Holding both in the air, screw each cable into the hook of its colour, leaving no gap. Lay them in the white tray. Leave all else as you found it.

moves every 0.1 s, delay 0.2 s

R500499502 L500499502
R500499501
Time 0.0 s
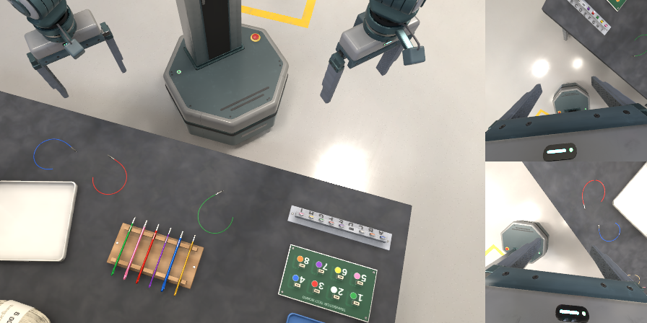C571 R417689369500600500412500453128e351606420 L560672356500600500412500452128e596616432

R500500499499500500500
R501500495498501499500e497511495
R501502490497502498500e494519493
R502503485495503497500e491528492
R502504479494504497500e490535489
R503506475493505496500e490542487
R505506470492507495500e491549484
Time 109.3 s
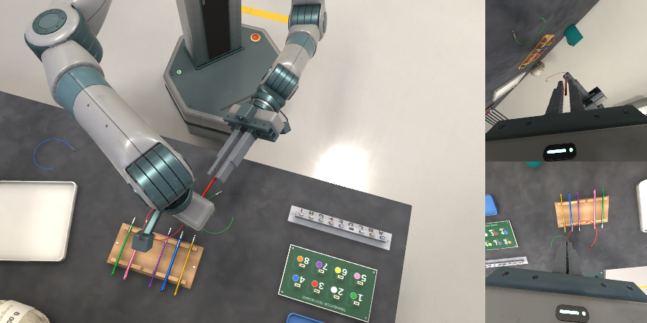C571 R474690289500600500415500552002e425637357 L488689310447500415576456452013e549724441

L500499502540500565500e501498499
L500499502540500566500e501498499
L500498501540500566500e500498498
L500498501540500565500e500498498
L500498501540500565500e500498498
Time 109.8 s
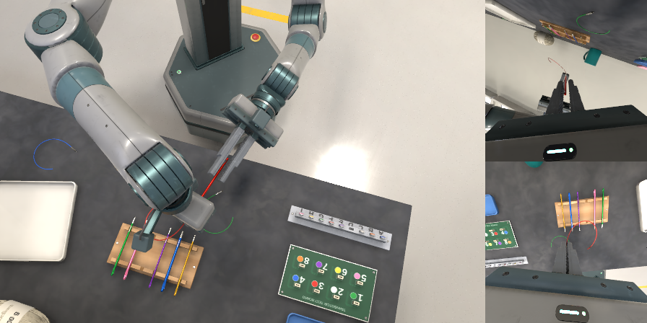C571 R474690289500600500415500552002e425637357 L488689310447500415571556456013e549724441

L500498502540500565500e501498498
L501499502541500565500e501498498
L501499502541500565500e501498498
L501499502538500562500e501499498
L500498502528500546500e501498498
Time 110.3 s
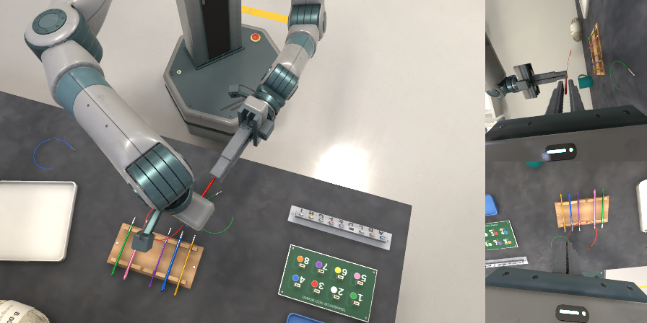C571 R474690289500600500415500552002e425637357 L488689310447500415494600503013e549724441

hold
hold
L500499501502500504487
hold
hold
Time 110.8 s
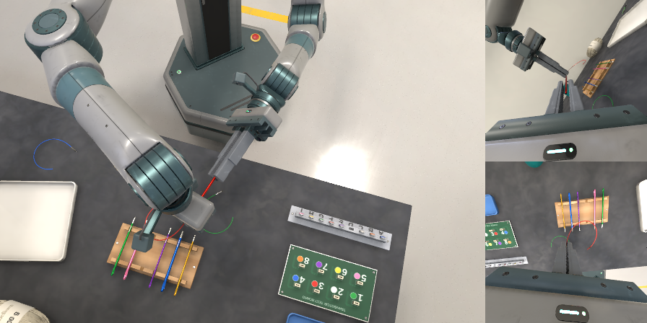C571 R474690289500600500415500552002e425637357 L488689310447500415443574535013e549724441

L501498502
L501498502498500497500
L501498502488500480500
L500498501476500461500e536484490
L500498501466500446500
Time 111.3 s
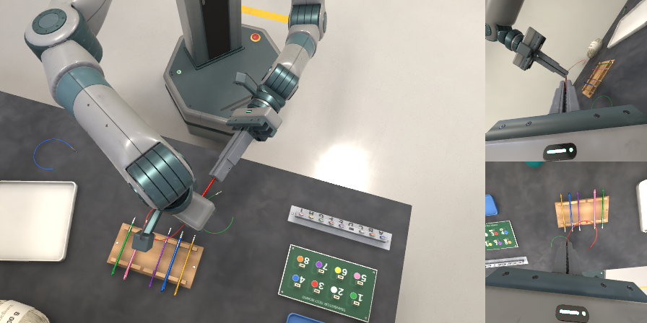C571 R475690289500600500415500552002e425637357 L488689310447500415443575535004e549724441

L501498501462500439500e549471485
L501499502460500437500e539474487
L501499502460500436500e526480491
L500499502460500436500e514488495
L500499502460500435500e507493497
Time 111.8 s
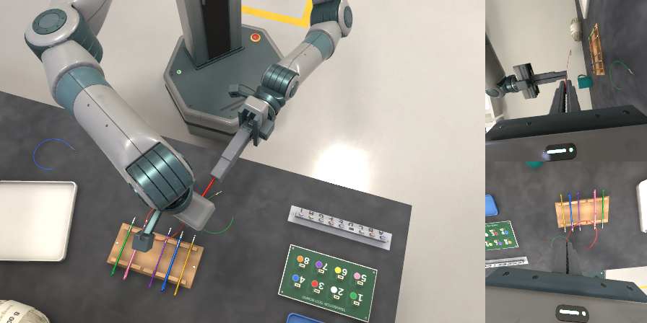C571 R475690289500600500415500552002e425637357 L488689310447500415512599493004e564716437

L500499501459500435500e504495497
L501499501459500435500e503496498
L501499501459500435500e503496498
L501498502460500435500e502496498
L501498502460499435500e502496498
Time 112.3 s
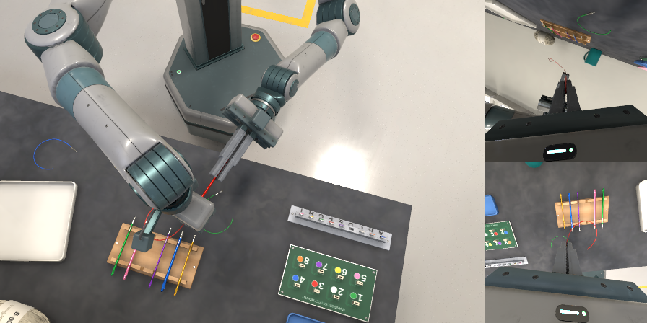C571 R474690289500600500415500552002e425637357 L488689310447500415578538451004e568713436

L501499501460499435500e502496498
L501499501460500435500e503495497
L501499501460500435500e503495497
L501499501460500435500e502496498
L501499501459499435500e501497498
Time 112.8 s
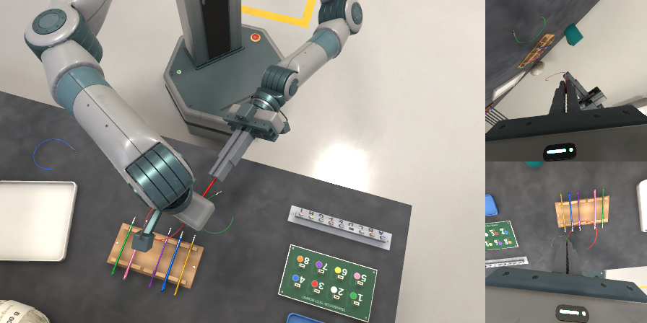C571 R475690289500600500415500552002e425637357 L488689310447500415568440458004e570712435

L501499501459499435500e501497498
L501498501459499435500e501496498
L500498501460499435500e501496498
L500498502460499435500e501496498
L500498502460499435500e501497498
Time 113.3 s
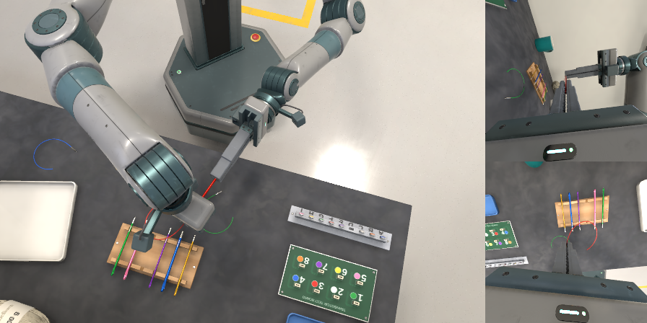C571 R475690289500600500415500552002e425637357 L488689310447500415490401507004e571711435

L501498501460500435500e501497498
L501498501460500435500e503495497
L501498501459500435500
L501499501459499435500
L501499501461499438500
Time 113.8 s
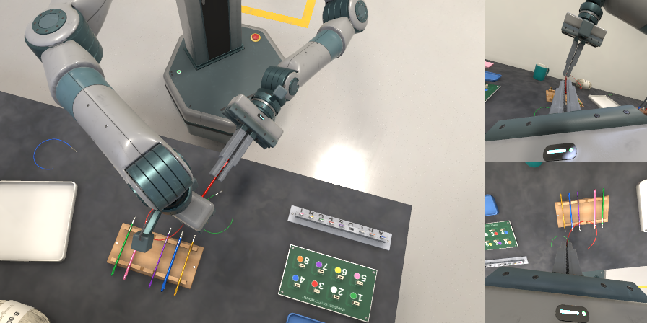C571 R475690289500600500415500552002e425637357 L488689310447500415422460549004e572710434

L500499502472499455500
L500499502484499474500
hold
L501498501
hold
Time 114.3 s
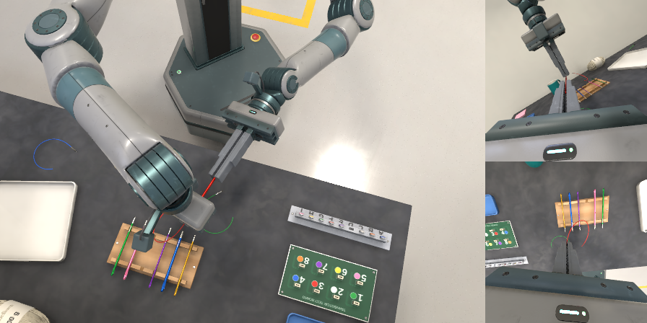C571 R475690289500600500415500552002e425637357 L488689310447500415420535549004e575706433

L501498501
R500499502499500500512
R500499503499500501500
R501499504497500502500
R504498507493500504500 L500499502501500501500
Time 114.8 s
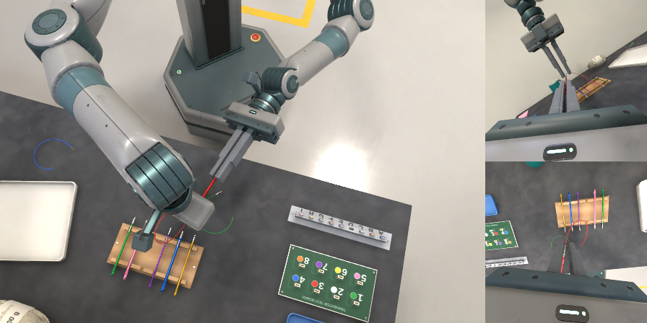C571 R474690289500600500415500552014e425637357 L488689310448500415421537549004e575706433

R506498511489500507500 L500499502502500504500
R508498515485500509500 L500499502507500513500
R510498517483500510500 L500498502513500522500
R509499516484500509500 L500499502518500530500
R507499513487500508500 L501498501521500534500e482516506
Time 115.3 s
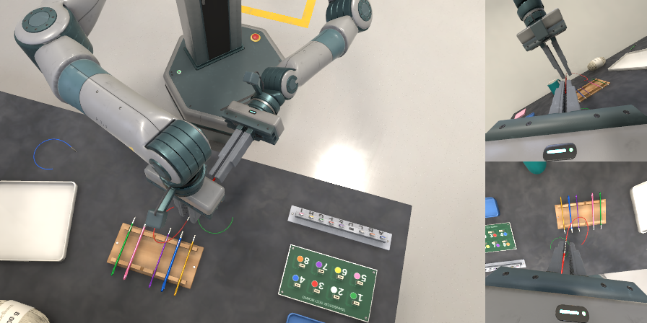C571 R476690292492599487415500552014e420637358 L488689310448500415418529550004e574707433

R505499509492500505500 L501499501522500536500
L500498501522500537500
L500499502520500532500
L500499502516500526500
L500499502510500516500
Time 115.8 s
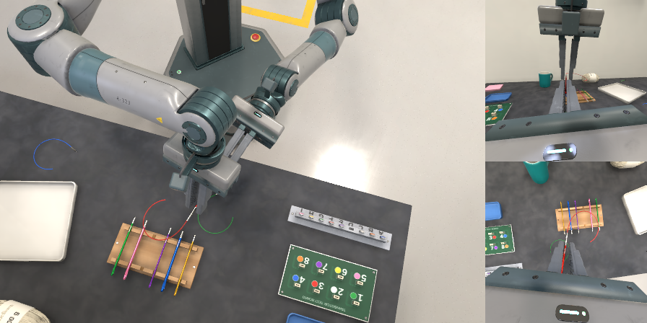C571 R478690296484595473415500552014e418637358 L488689310448500415418475551004e567714436

L501499502505500509500
hold
R501498501500500500486
hold
R500498502
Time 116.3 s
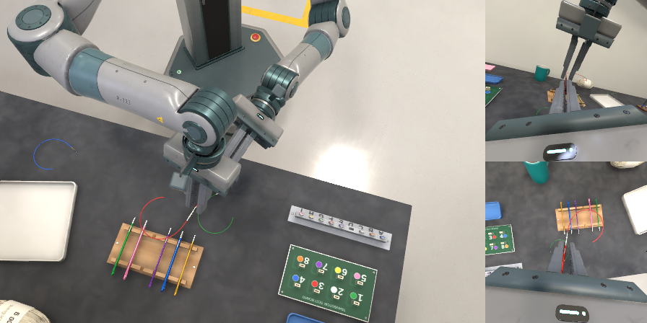C571 R478690296484595474415500552014e418637358 L488689310447500415424454547004e563717437

hold
L501499501500500500524
hold
hold
hold
L500498502
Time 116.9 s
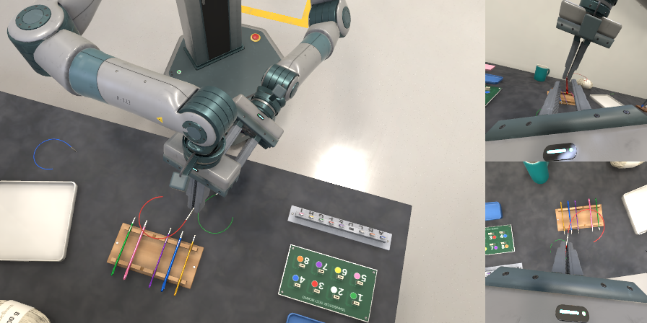C571 R478690296484595474415500552004e418637358 L488689310447500415425454547028e563717437

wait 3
R499499499 L503498506
R496499495 L506499512
R493499490 L513499521
R491499486 L518499530
R489499485 L520499535
R488499486500498500500 L520498535
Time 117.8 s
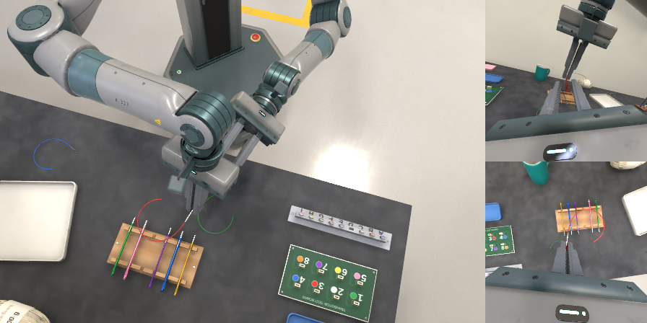C571 R477690294484595474415500552004e418637358 L489689313447500415424454547028e565719439

R483500491501494501500 L516499528
R475503497503489501500e481501504 L512498520e510509513
R463507505505480501500 L506499512
R451510511507473500500 L503499507
R440512515509466500500
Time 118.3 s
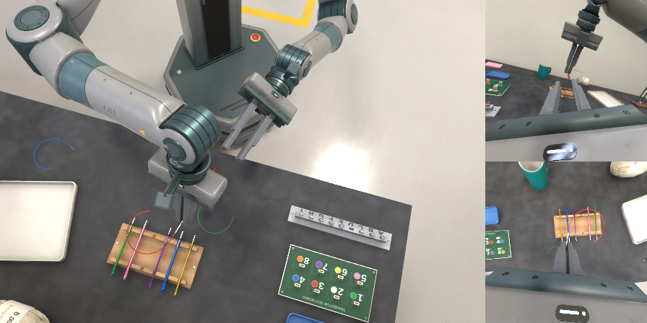C571 R472691289485595474412499548004e415637359 L497689324447500415424454547028e571725447

R433514517509461499500
R430515519509458499500
R429515519508457499500
R428514519507457498500
R428515519506456497500e449510532
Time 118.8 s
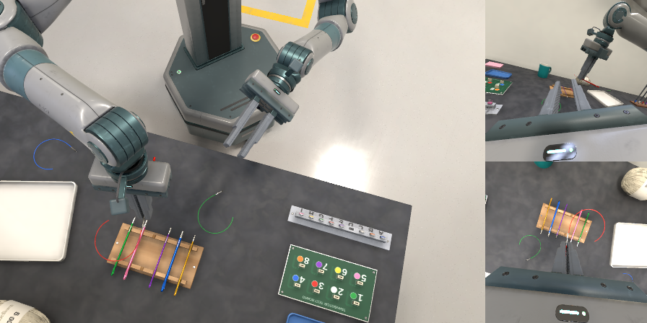C571 R449696294495598480400496505004e392641367 L497689325447500415424454547028e572726449

R427515519504456496500
R427515519503456496500
R427514519501456495500
R427514519500456494500
R427514519499456494500
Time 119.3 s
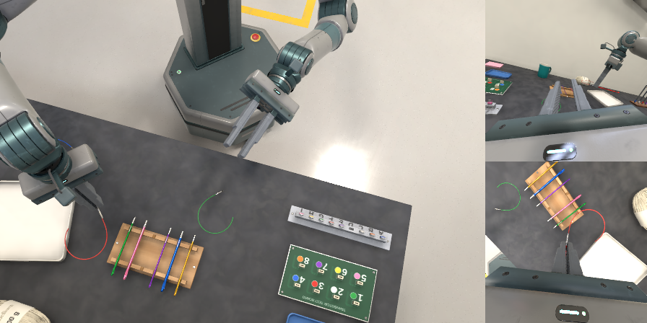C571 R420702300509599489415502448004e370646380 L497689325447500415425454547028e572726449

R428514519498456493500
R429515519497457493500
R431515518496459492500
R440517516496464492500
R450517513496471493500
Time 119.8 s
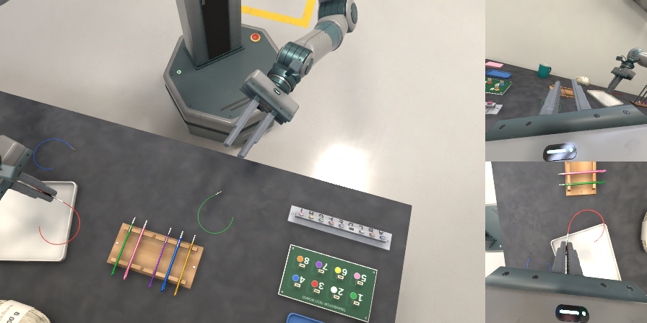C571 R392709307522597498460507409004e358649392 L497689325447500415425454547028e572726449

R466518510497479496500
R478516507497487498500
R489512504
R495508503
hold
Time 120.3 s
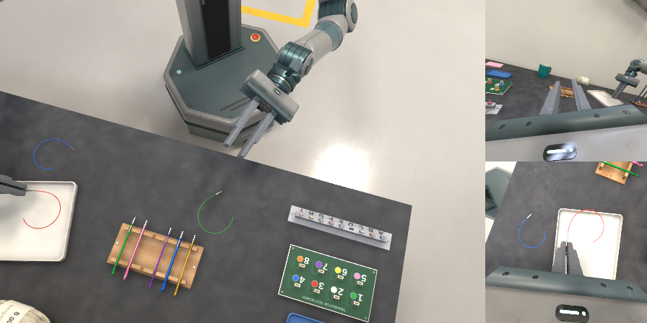C571 R373716312531595504497505400004e355651395 L497689325447500415424454547028e572726449

hold
hold
hold
R501500502
R501503502
R501507502
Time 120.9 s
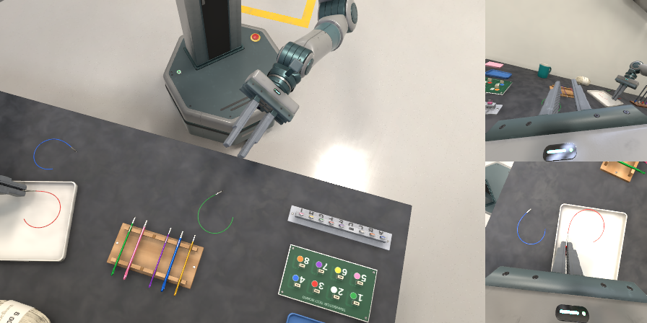C571 R372718312531595504499504400004e355652395 L497689325447500415425454547028e572726449

R501511502
R502513502
R501514502
R501511502500500500500
R501508502500500500510
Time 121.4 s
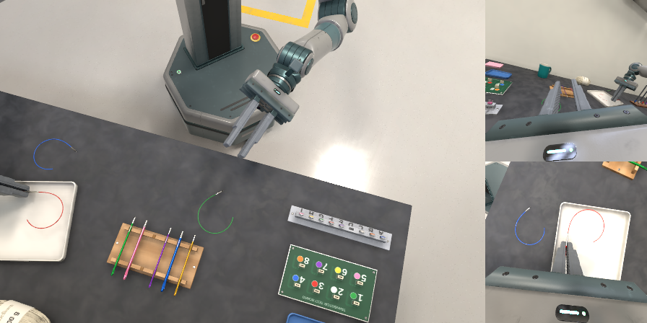C571 R372722312531595504499504400004e355652395 L497689325447500415424454547028e572726449

hold
hold
hold
hold
hold
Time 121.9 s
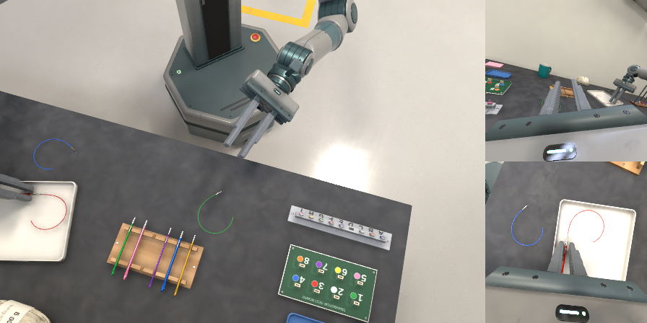C571 R372725312531595504499504400014e355653395 L497689325447500415425454547028e572726449

hold
hold
hold
R500495502 L500499502503500505500
R500490501 L499499503507501511497
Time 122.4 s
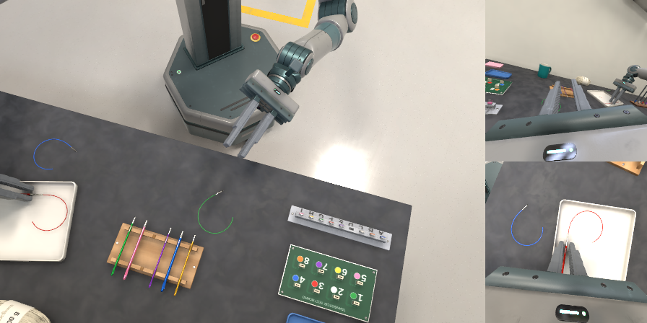C571 R372725312531595504499504400014e355653395 L497689325447500415425454547028e572726449

R504484499500503501500 L499499505515502522500
R510480496501507502500 L498499507523504532500
R523479491501514503500 L498500509531505543500
R536481486501521505503e506494492 L498500510537505551500
R551485480500529506500e509494489 L497500511542505555500e454515506
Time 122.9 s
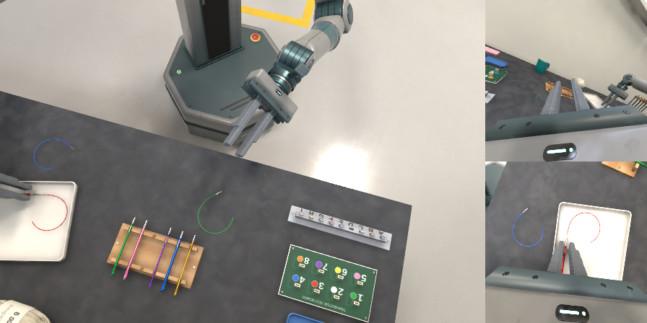C571 R373722312530595503496504400014e355653395 L497689326446501416436435541025e569728449

R562490477500535507500 L496500511544505556500e450513505
R569493474499539507500 L496500512546505556500e459510502
R572494473498541506500 L496500512547505555497e482503500
R573494473497541505500 L497500512548504555500e491500499
R573494473495542504500 L497500512549504554500e502498498
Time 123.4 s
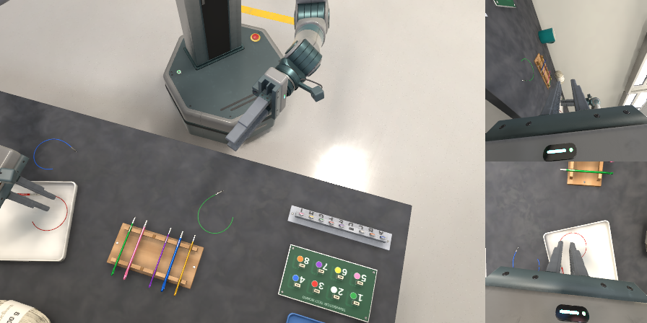C571 R392717304521598494459503409017e359651391 L495690330438504422502400493025e553734452

R573494473494542502500 L497500512550504553500e499498498
R573494473493542501503 L497500511551504552500e500498498
R573494473492542500500 L496500511552504551500e493499498
R573494473491541499500 L496500511553504550500e502498497
R573493473490541498500 L497499512554504549500e508497497
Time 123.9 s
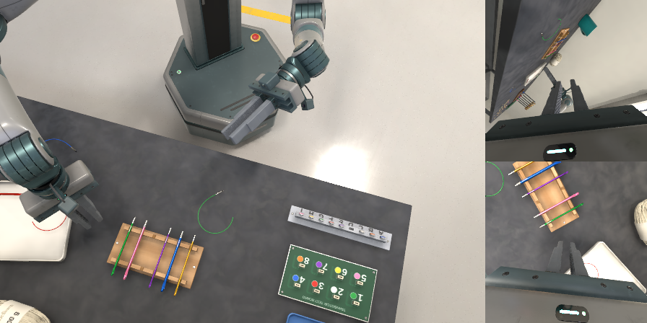C571 R420716292508598480416496445019e371649379 L494690334430505429560451437022e552734452

R572493474489540497500 L497499512555504548497e508497498
R569495475488538496500 L497499512556504548500e510497498
R563498477488535495500 L497499512557504547500e502498498
R551503482490529496500 L496499512558504545500e506498498
R539507486492522496500 L496499512558504544500e501498498
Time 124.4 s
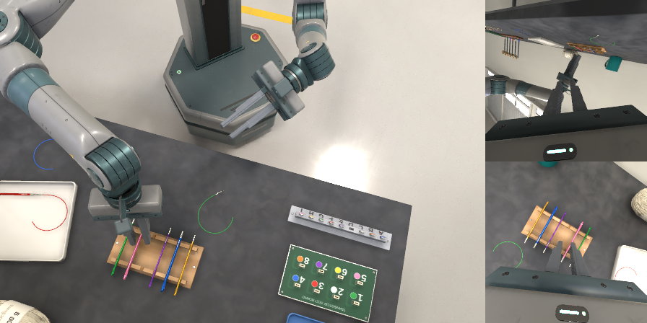C571 R448714281495594467400494498020e393648366 L493691338423505437558546433019e553733452

R525510492494513498500 L496499512559505543500e505498498
R514510497496507498500 L496499512560505542500e504498498
R506507500 L497499512559505540500
L498499511556505537500
L498499510547505531500e503498498
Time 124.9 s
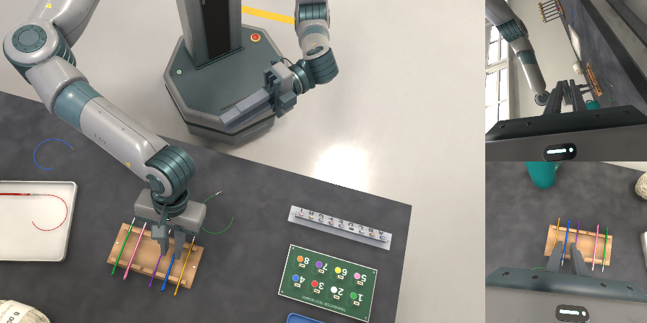C571 R463717275488591460404499527020e408650360 L491691342416503445507600495019e554733451

R500499501 L498498508538504524500e508497498
L499499506525503515500
L500499504515502509500
hold
hold
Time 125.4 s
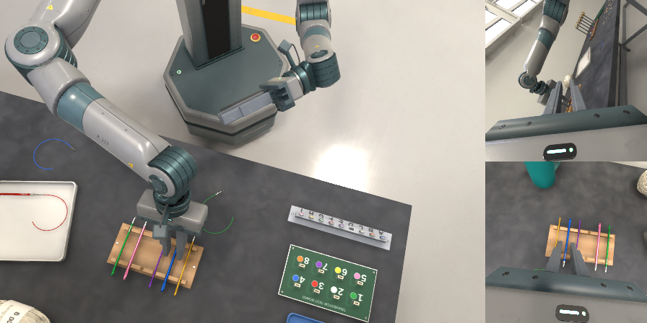C571 R464718275489591459404500528020e408650360 L490691345413500451471579553019e555733451

hold
hold
R500501501500500501497
R499504500 L500499501500500500500
R498509499
R498513499
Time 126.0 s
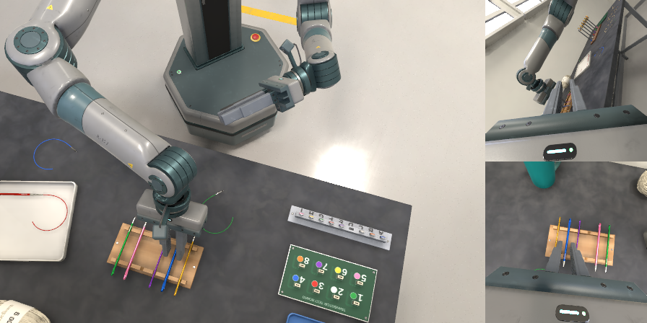C571 R464718275489591459404500528020e408651360 L490691345412500452468575558019e556733451

R499514499
R500511500
R500506501 L501498502
hold
hold
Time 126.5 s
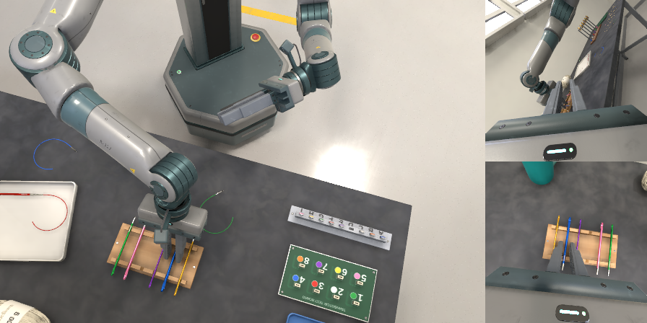C571 R463723274488591460404500528017e409653360 L490691345412500452468575559019e556733451

R501499502500500500483
hold
R501499501
hold
hold
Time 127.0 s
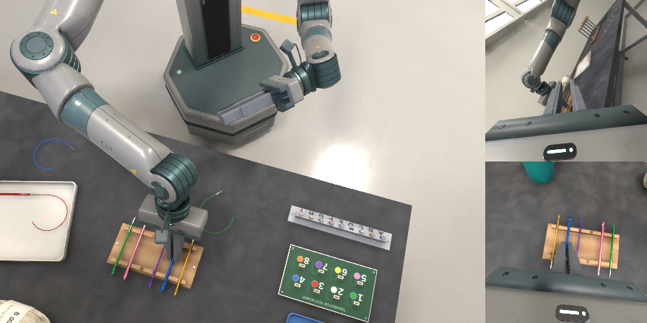C571 R463724274488591460404500528005e409653360 L490691345412500452468575559019e556733451

hold
R500495502 L494499498
R500491502500499500500 L488499495
R500484506502494501500 L480499491e495492490
R499478512505487502500 L475498488e498489487
R498474522509476504500 L475498488e498489487
R497471531513464505500 L478498490
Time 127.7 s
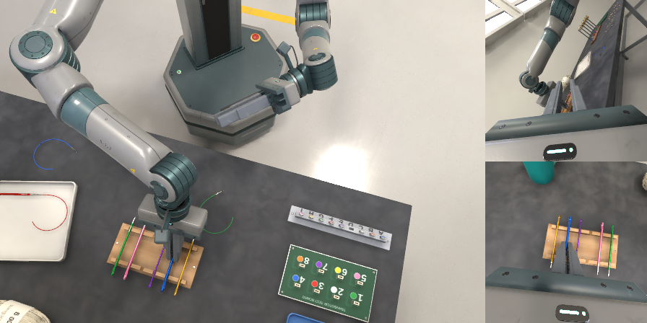C571 R463722275488591460404499526005e408653360 L487691344412500452468575559019e554732450

R496472540515453505500 L485499494
R495473546516444505500e472488511 L492499497500500500500
R495474551515438503500e471489512
R495474552514435500500e471491513
R495474553512434497500
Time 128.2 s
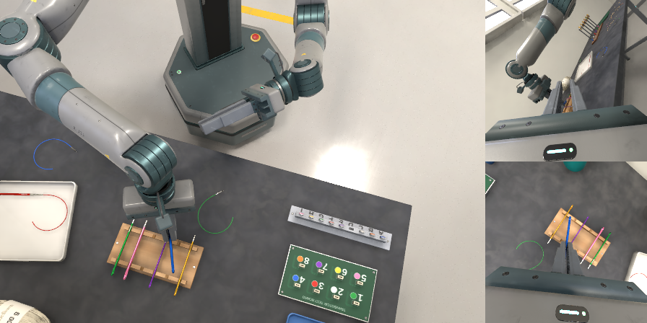C571 R462713286499596472403493477005e399648363 L479691340412500453469575559019e553729446

R495473553510434494500
R495473554507434491500 L500499502
R495473553504434488500
R495473552502436485500e475502515
R495473549500439483500
